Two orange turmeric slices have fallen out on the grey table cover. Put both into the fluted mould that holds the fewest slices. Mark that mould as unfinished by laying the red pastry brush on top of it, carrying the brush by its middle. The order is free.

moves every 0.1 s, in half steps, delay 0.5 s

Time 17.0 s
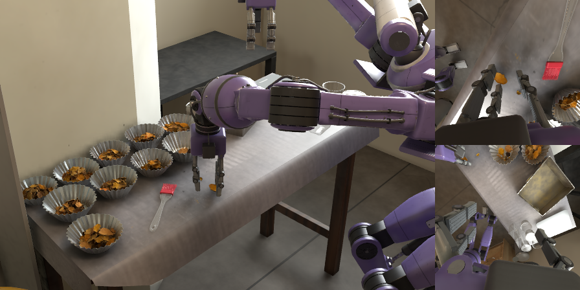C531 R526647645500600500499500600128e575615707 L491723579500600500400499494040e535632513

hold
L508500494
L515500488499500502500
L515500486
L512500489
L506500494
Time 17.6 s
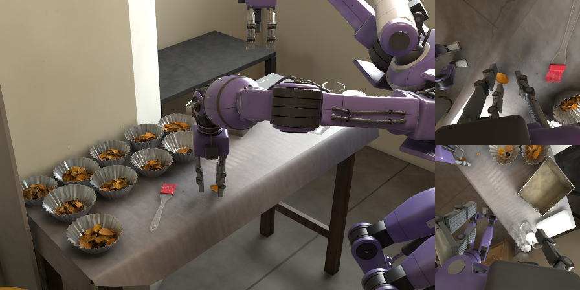C531 R526647645500600500499500600128e575615707 L493723578500600500400500492036e536632512

hold
hold
L506500494
L515502488501500498500
L515500488
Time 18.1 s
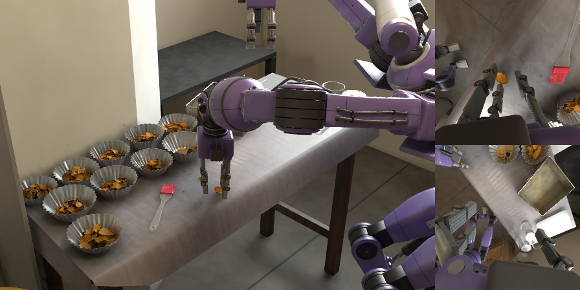C531 R526647645500600500499500600128e575615707 L496723576499600500400499492036e537631509

L512500489
hold
hold
hold
R493516491499500508500 L492486516e495486520
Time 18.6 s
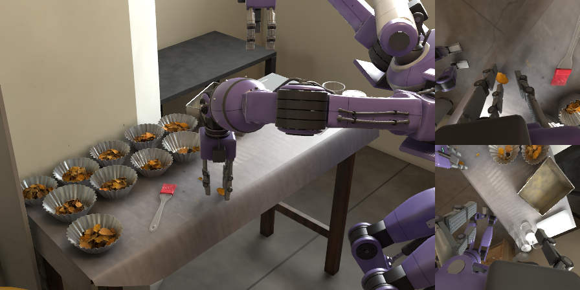C531 R526647645500600500499500600128e575615707 L497723575500600500400500492036e538631507

R483534481498500516500 L484470534500498500500e489482536
R475552474496498524500e502522511 L474452555500496500500
R468564465494498530500 L468446567500496500500
R465572460494498534500 L462452578500496500500
R466572458494498534500 L457464585500494500500
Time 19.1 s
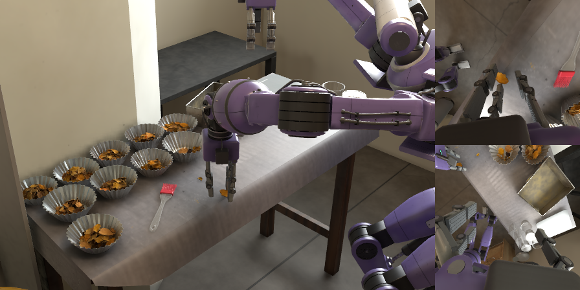C531 R526647645500600500499500600128e575615707 L499723573500600500400500492036e539631506

R465572460494498534500 L456478588499494502500
R463574459494498536500 L455490592499496502500e483514602
R463574459494498536500 L455498592500496500500e487522608
R465572460494498536500 L455502592499494502500
R466572458494498536500e468526489 L456510588
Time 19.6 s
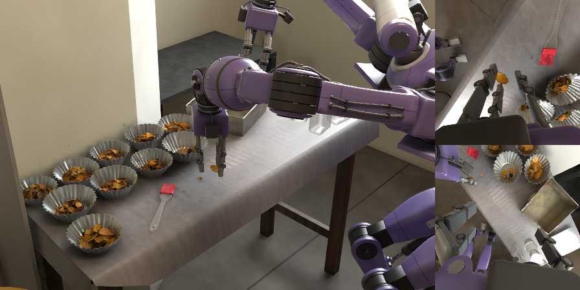C531 R519662637477597497498503600128e575620710 L491711589501600500401501489036e535627520

R464572458494498536500e456532480 L459518579501496503500
R459570460494498536500e450544478 L469524557
R453570464494496534500 L479526535
R447568471497496527500 L488516517
R440564477498498518500
